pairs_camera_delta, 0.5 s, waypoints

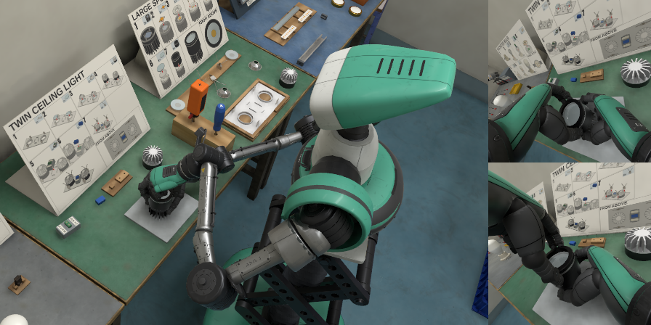R -240 120 1606, -42 89 -15, -90 -41 11, 50, tips 16 14 125, 23 78 126, 6 79 125, -10 43 56, -22 42 51. L -227 84 1563, -18 62 76, 98 9 16, 57, tips 17 -11 124, 24 -83 125, 6 -83 125, -10 -43 56, -22 -42 51. Base. Camera 1384, 18 -62 -77

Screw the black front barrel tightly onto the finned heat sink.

R: position x=+0 y=+1 z=+2 rotation rx=+0.0 ry=+0.2 rz=-0.1 grip=-17 thumb thumb_x=+2 thumb_y=+42 thumb_z=-13 index index_x=-2 index_y=-22 index_z=-5 middle middle_x=-1 middle_y=-22 middle_z=-6 ring ring_x=+0 ring_y=-1 ring_z=+0 little little_x=+1 little_y=-1 little_z=+1 | L: position x=-1 y=+4 z=+5 rotation rx=+0.0 ry=+0.0 rz=-0.1 grip=-15 thumb thumb_x=+0 thumb_y=-23 thumb_z=-3 index index_x=-1 index_y=+12 index_z=-1 middle middle_x=+0 middle_y=+12 middle_z=-2 ring ring_x=+0 ring_y=+1 ring_z=+0 little little_x=+1 little_y=+1 little_z=+1 | base forward=+0 left=+0 turn_left=+0.0
